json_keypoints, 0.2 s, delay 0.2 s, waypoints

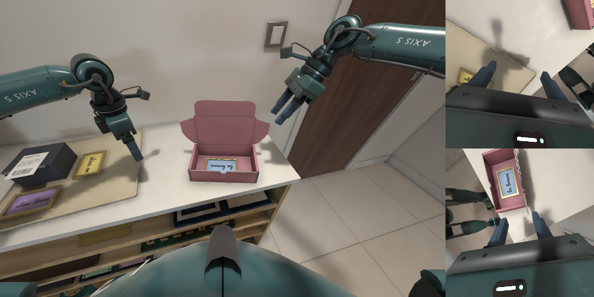R 510 -161 196, -1 46 -89, 100 -5 -4, 50. L 452 268 122, 2 1 -100, -79 -61 -2, 93. Base. Head 0 43. Camera 112 0 432, 73 0 -68, 0 -100 0
{"right": {"points": [511.1, -215.9, 302.9, 474.7, -159.6, 197.4, 544.8, -162.8, 194.8]}, "left": {"points": [450.2, 267.0, 242.3, 407.2, 233.3, 121.4, 497.1, 302.1, 123.3]}, "base": [0.0, 0.0, 0.000], "head": [0.000, 0.751]}

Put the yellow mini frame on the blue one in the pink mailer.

{"right": {"points": [511.3, -216.1, 302.6, 474.9, -159.8, 197.0, 545.0, -163.0, 194.5]}, "left": {"points": [464.2, 340.3, 242.2, 450.5, 287.7, 121.2, 479.7, 397.0, 123.3]}, "head": [0.002, 0.751]}
